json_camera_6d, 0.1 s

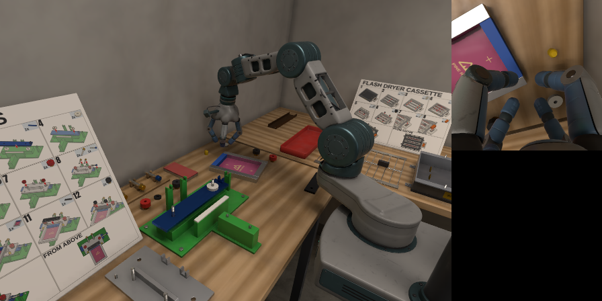R -10 -45 1155, -10 86 51, 7 -50 86, 40, tips 0 -30 157, 29 0 158, 0 29 158, -29 0 157. Base. Camera 551, 5 -90 -44
{"arm": {"position": [-0.010, -0.045, 1.155], "rotation": [-0.992, -0.124, 0.013, 0.074, -0.503, 0.861], "gripper": 0.040, "thumb": [0.000, -0.030, 0.157], "index": [0.029, 0.000, 0.158], "middle": [0.000, 0.029, 0.158], "ring": [-0.029, 0.000, 0.157]}, "base": [0.000, 0.000, 0.000]}

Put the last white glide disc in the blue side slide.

{"arm": {"position": [-0.006, -0.059, 1.214], "rotation": [-0.990, -0.140, 0.033, 0.101, -0.507, 0.856], "gripper": 0.040, "thumb": [0.000, -0.030, 0.157], "index": [0.030, 0.000, 0.158], "middle": [0.000, 0.030, 0.157], "ring": [-0.029, 0.000, 0.157]}, "base": [0.000, 0.000, 0.000]}
